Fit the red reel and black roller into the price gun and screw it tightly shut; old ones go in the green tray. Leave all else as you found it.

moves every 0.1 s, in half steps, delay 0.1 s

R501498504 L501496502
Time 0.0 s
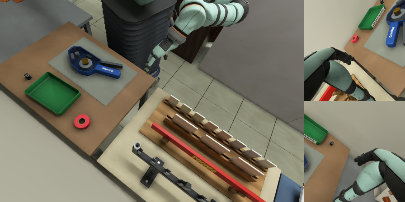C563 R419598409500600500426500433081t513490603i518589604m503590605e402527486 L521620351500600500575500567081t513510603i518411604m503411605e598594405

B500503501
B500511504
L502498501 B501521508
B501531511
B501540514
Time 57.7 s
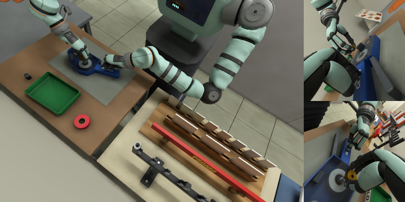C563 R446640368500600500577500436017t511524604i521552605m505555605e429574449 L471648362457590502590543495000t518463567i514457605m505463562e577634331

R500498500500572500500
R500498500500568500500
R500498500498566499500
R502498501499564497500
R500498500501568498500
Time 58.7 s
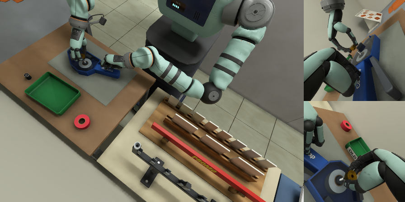C563 R446640368500600500467500406017t511524604i520552605m505555604e431568455 L471648362457590502590543495000t518463567i514457605m505463562e577634331

R458500501500516500500t502511497
R440498500500522500500
R426498501500528500500 Li501504498
R418500501500532500500t502512497m500495498
R420504502500532500500t502513497i498492498
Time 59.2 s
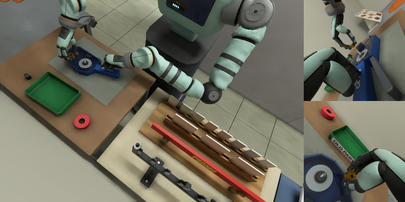C563 R433640368500600499449500414017t512523604i521552606m505555605e431568456 L471648362457590502590543495000t518463567i514457605m505463562e577634331

R427512502500528500500t502515496m500494498
R444528500502522501500t502516495i498491497m500493497e496510479
R466542499501514503500 L500518500
R485544498499506502500
R497538501t502514496i498492497m499495498
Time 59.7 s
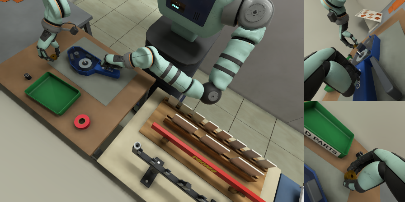C563 R416647368500600500430500428017t513524604i520552606m506555605e430571453 L471648362457590502590543495000t518463567i514457605m505463562e577634331

R502528501t501511497i499493498m499496499
R502518501t501508498i499495499m500497499
R502510501t500503500i500498500m501499500 Li500503499
R501502498t500499500i500500499m501500500
Rt500499500i500501500m500501500
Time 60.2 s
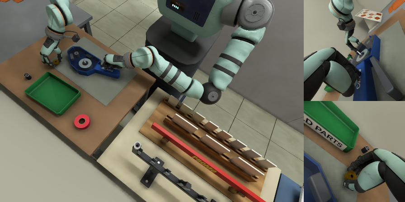C563 R415654369500600499430500429018t512523605i521553606m505555605e429575451 L471648362457590502590543495000t518463567i514458605m505463562e577634331

Rt500499500i500502500m500502500
Rt500498500i500503500m500503500
Rt501495500i500506500m500505500
Rt501496500i500506500
Rt500498500m500502500
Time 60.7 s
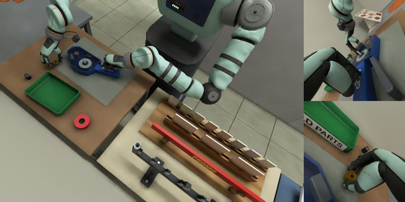C563 R415654368500600499430500429025t512520605i521556606m506559605e429575451 L471648362457590502590543495000t518463567i514457605m505463562e577634331

R500490500
R502478501
R502460501500502500500
R506446501500504500500t500504499i499496499m500497500
R520448505500512500500t500505499i499497499m500499500
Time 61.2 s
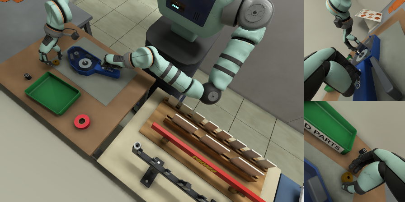C563 R415649369500600499429500429030t512518605i521561606m506561605e430572453 L471648362457590502590543495000t518463567i514457605m505463562e577634331

R534460508500524500500t501510498i499495499m499497499
R543476509501530498500t501500500i500500501m499500500
R548490509501530498500t501504499i500498499m500497499
R548494509502530501500t500498501i501500500m500499501
R542496511502528501500t500502500i500498500m500499500
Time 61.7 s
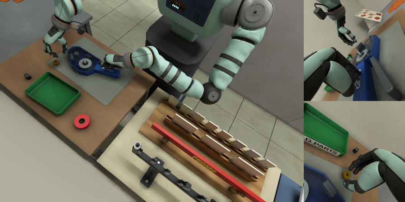C563 R425640371501600499416500446022t513523604i520557605m505558605e430569452 L471648362457590502590543495000t518463567i514457605m505463562e577634331

R533498507501522498500t500508498i499496499m500497499e500494477
R520498505501514498500t499498500i500501500m500499500e501492478
R511498502500506500500e501496487
Rm500501501e500502496
Ri500501501
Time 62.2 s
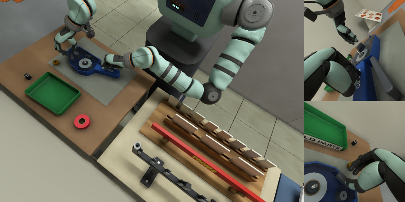C563 R433640373500600499408500461019t513525604i520556605m505556605e430568447 L471648362457590502590543495000t518463567i514457605m505463562e577634331

hold
L501520498
R500498500
R500502500
R502510501
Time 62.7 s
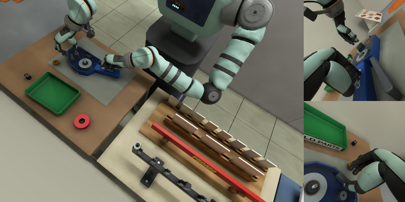C563 R433640373500600499408500461022t512522604i520557606m505557605e430567447 L471648362457590502590543495000t518463567i514457605m505463562e577634331

R503516499
R503520499503500499500
R502518501t500504501i500494500m500495500
R502516501500500500500
R500512500t500504500 Li501504498
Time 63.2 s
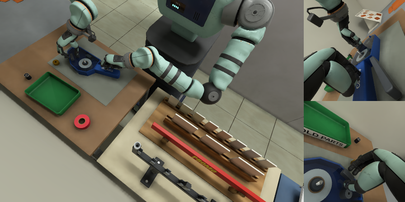C563 R433645373500600500408501461018t512523604i520554606m505554605e430570445 L471648362457590502590543495000t518463567i514457605m505463562e577634331

Rt501504499i500496499m500498499
Rt500502500i500499500m500499500
Rt500502500i500498499m500497500
Rt500504500m500496500
Rt500505500i500499500m500495500
Rt500501500i500499500m500499500
Rt501509497i499495499m500496498
Rt502518492i498490496m499491495
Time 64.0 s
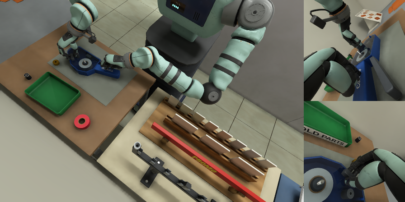C563 R433646373500600500408500461009t513529605i520550606m505550606e430571445 L471648362457590502590543495000t518463567i514457605m505463562e577634331

Rt503523490i498488495m499488494
hold
Ri498488495
Rt502522490
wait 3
R500486500
R500476500
R502472501
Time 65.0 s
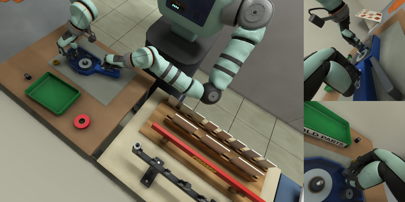C563 R433645373500600500408500461006t513530604i520549605m505549605e430570446 L471648362457590502590543495000t518463567i514457605m505463562e577634331

R501474498500494500500 Li500504498
R501484498500462500500
R500494500500430500500
R499496502500416500500
R498498499500414500500
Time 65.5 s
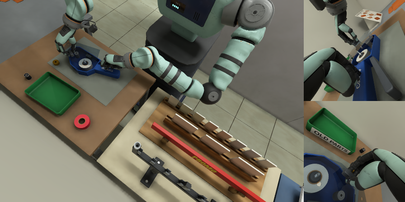C563 R433641373500600500427500431006t513530604i520549605m505549605e430568454 L471648362457590502590543495000t518463567i514457605m505463562e577634331

R498500499499418497500
R500498500499426497500e507486520
R499496497497444501500
R499494497497466501500
R499486502500482500500
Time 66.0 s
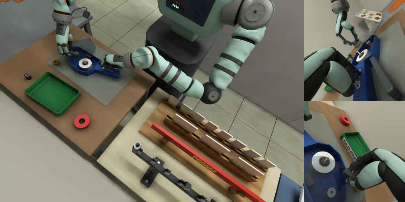C563 R433640373500600500484500401006t513530604i520549605m505549605e432565462 L471648362457590502590543495000t518463567i514457605m505463562e577634331

R492476507501490498500
R475480523501486498500
R455490541500478500500
R439500553500470500500
R434508559500466500500
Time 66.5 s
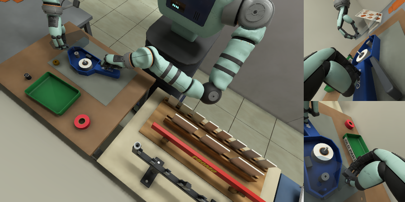C563 R425637380501600500501500400006t513530604i520549605m505549605e434563467 L471648362457590502590543495000t518463567i514457605m505463562e577634331

R434514559500464500500
R436518555500464500500 Li500503498
R453532542500474500500
R471548527500484500500
R486552513502490501500
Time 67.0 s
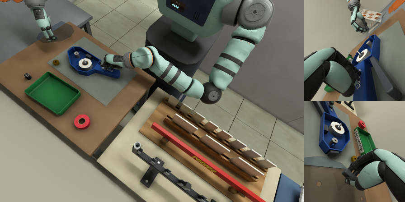C563 R409644394501600500529499404006t513530604i520549605m505549605e434568471 L471648362457590502590543495000t518463567i514457605m505463562e577634331

R496548502
R501534498
R503520499t502517494i498491497m500491496
R503510499t501506498i499497499m500497499
R501504498t500499500i500501500m500501500
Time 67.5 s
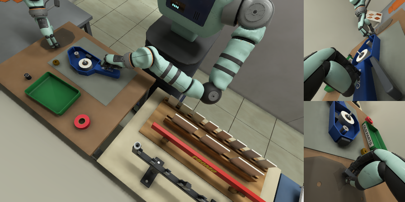C563 R408654395501600500532500405007t513530604i520549605m505549605e432574468 L471648362457590502590543495000t518463567i514457605m505463562e577634331

Rt500499500i500501500
Rt500499500i500502500m500502500
Rt500498500i500502500m500503500
Rt500494500i500506500m500506500
Rt500493500i500506500m500507500
R500496500t500493500i500506500m500506500
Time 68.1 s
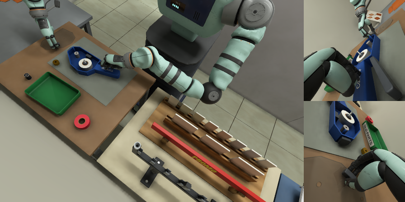C563 R408655395501600501532500405016t512525604i520554605m505554605e432574468 L471648362457590502590543495000t518463567i514457605m505463562e577634331

R500490500t500495500i500502500m500504500
R501482498t500499500m500501500
R501480498t500501500i500499500m500499500
R502482501499510502500m500498500
R502490501500536500500
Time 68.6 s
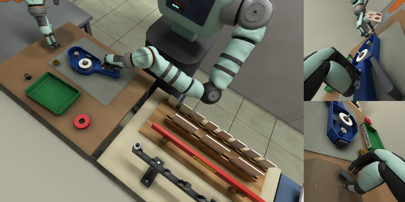C563 R408651395500600500531500405024t512521604i520557605m505558605e433573468 L471648362457590502590543495000t518463567i514457605m505463562e577634331

R500496500500558500500
R500498500500564500500
R502498501500562500500
R503498499500558500500
R504498498500554500500
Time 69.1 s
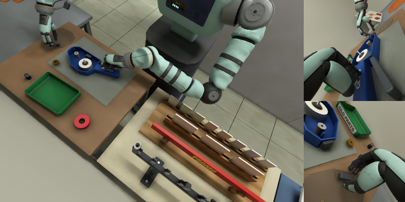C563 R408651395500600500478501402023t512521604i520557605m505557605e435567473 L471648362457590502590543495000t518463567i514457605m505463562e577634331

R501498498500552500500
R498498499500550500500
R498496499500542500500 Li500503499
R498494499499530502500t500497500i500503500m500503500
R500488500499518502500t500492500i500509500m500509500
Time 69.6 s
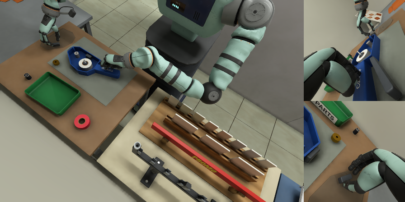C563 R408651395501600500439500421023t512521604i520557605m505557605e435566473 L471648362457590502590543495000t518463567i514457605m505463562e577634331

R504476498t500486500i500514500m500514500
R515462490500506500500t500487500i500513500m500513500
R528454479501510498500
R551466465503518499500
R570484451502526501500
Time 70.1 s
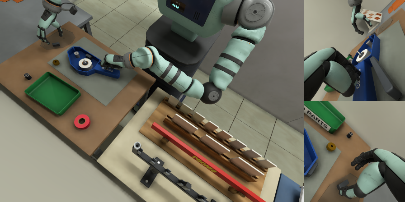C563 R413642392501600500430500429052t512507604i520572605m505572605e436564474 L471648362457590502590543495000t518463567i514457605m505463562e577634331

R577494443500528500500
R579496444500530500500e477512420
R581498445500530500500e481510406
R581498445500530500500
R571498449500526500500
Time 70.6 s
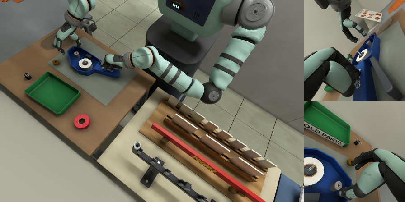C563 R435641377500600500413500450054t512506604i520573605m505573605e431567456 L471648362457590502590543495000t518463567i514457605m505463562e577634331

R559498458500522500500
R541502473500516500500 Li501504498
R523504484500510500500
R508504493
hold
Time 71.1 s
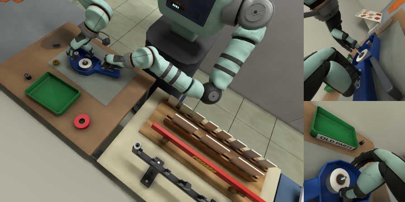C563 R447642368500600500406500465054t512506604i520573605m505573605e431569435 L471648362457590502590543495000t518463567i514457605m505463562e577634331

R500500500
hold
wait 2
R500510500
R500522500
R500528500
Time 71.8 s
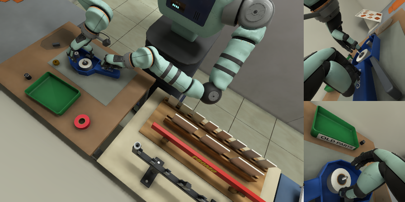C563 R447643368500600500406500465054t512506604i520573605m505573605e431570434 L471648362457590502590543495000t518463567i514457605m505463562e577634331

R500530500498500499500t500503500i500498500m500498500
R500528500t501506500i500497500
R500520500t500502500i500498500
R500510500m500499500
hold
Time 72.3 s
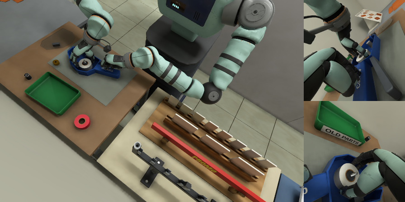C563 R447651368500600499406500465049t513509604i520571605m505571605e431575433 L471648362457590502590543495000t518463567i514457605m505463562e577634331

hold
Rt500503500i500497500m500497500
Rt500505500i500495500m500495500
Rt500501500i500495500
Rt500504500i500499500m500499500 Li500504498
Rt501511499i499497500m500497499
Rt501519498i499494500m500495499
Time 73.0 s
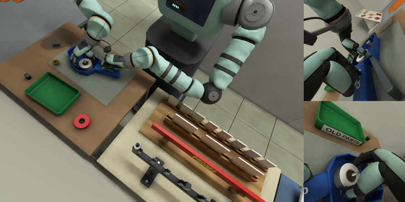C563 R447651368500600499406500465048t512508604i520568605m505568605e431576433 L471648362457590502590543495000t518463567i514457605m505463562e577634331

Ri499492500m500493499
Rt501518498i499490499m500491499
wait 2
Rm500492498
R500498500
R500490500
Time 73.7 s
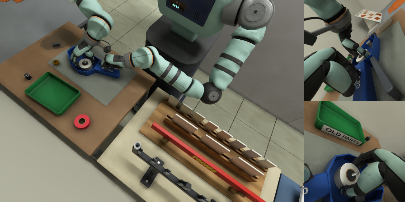C563 R447651368500600499406500465045t512510605i520568606m505568605e431575433 L471648362457590502590543495000t518463567i514457605m505463562e577634331

R501476498
R499456495
R494444487
R483450462e506470485
R472464437
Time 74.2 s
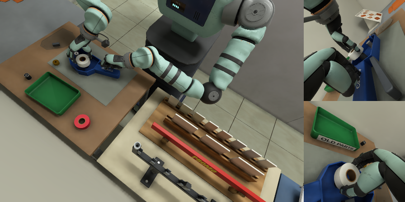C563 R446641366500600499406500465045t512510605i520567605m505567605e431571434 L471648362457590502590543495000t518463567i514457605m505463562e577634331

R464478419i499494499m500494499
R464494414
R464498412
R464500412
R464504414
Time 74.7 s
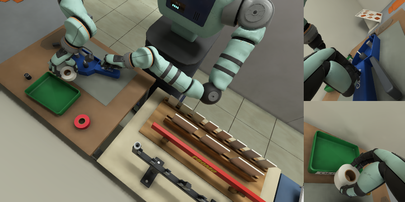C563 R436638343501600500406501465045t512510605i520568605m504568605e434571421 L471648362457590502590543495000t518463567i514457605m505463562e577634331

R466510420t502518497i499491499
R474528441
R485542466
R493546484
R499544495
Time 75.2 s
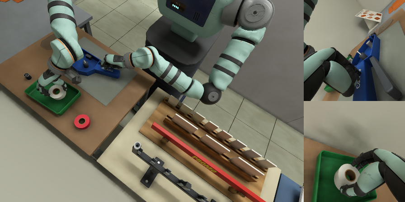C563 R429645327501600500406501465045t513511605i520568605m504568605e440579408 L471648362457590502590543495000t518463567i514457605m505463562e577634331

R500532500
R500520500500500500500t501513498i499493499m501494498
R500510500t500505500i500498500m500498500
Rt500499500i500501500m500501500
Rt500499500i500502500
